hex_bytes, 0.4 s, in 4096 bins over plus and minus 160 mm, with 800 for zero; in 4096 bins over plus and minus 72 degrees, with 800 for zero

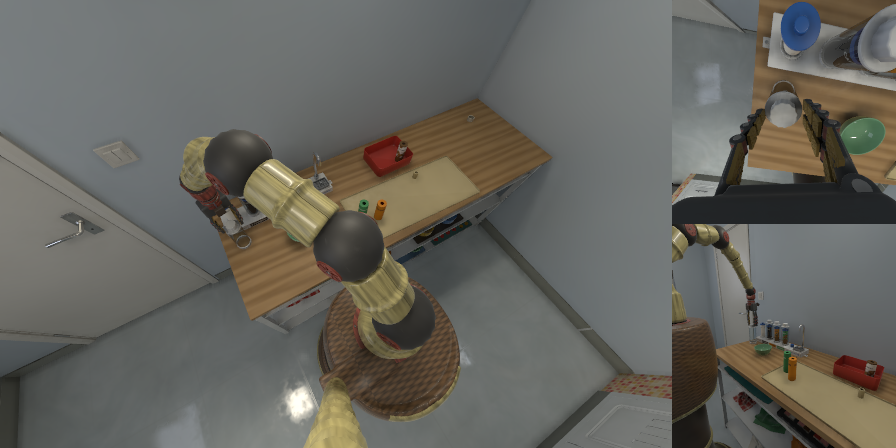R -415 870 467, 1 100 0, 75 0 66, 62. Base. Camera 1054, 1 88 47, 100 -1 0

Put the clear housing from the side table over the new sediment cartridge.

7FD8038067FF7FC7F2D55800800800
